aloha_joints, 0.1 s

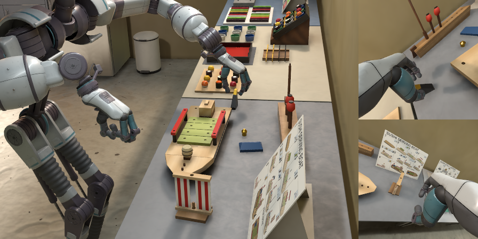R joints 125 98 -96 134 -116 71 -128, 528 -465 282, 1 0 -100, 98 -21 1, 16, tips 24 32 133, 26 84 135, 9 54 93. L joints 87 78 -82 116 49 -50 52, 654 413 85, 0 -1 -100, -100 0 0, 42, tips 21 -27 153, 34 -88 155, 9 -89 154. Torso joints 482. Base. Camera 1179 -1624 1000, -33 83 -45, 94 34 -6
[1.519, 1.367, -1.429, 2.017, 0.855, -0.869, 0.902, 0.35, 0.021, -0.027, 0.153, 0.034, -0.088, 0.155, 0.009, -0.089, 0.154, 2.186, 1.705, -1.678, 2.330, -2.018, 1.239, -2.239, 0.13, 0.024, 0.032, 0.133, 0.026, 0.084, 0.135, 0.009, 0.054, 0.093, 0.482, 0.000, 0.000, 0.000]

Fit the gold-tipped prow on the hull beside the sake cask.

[1.479, 1.353, -1.437, 1.999, 0.803, -0.835, 0.933, 0.28, 0.021, -0.031, 0.153, 0.034, -0.083, 0.155, 0.009, -0.084, 0.154, 2.191, 1.706, -1.679, 2.331, -2.017, 1.241, -2.240, 0.13, 0.024, 0.032, 0.133, 0.026, 0.084, 0.135, 0.009, 0.054, 0.093, 0.481, 0.000, 0.000, 0.000]
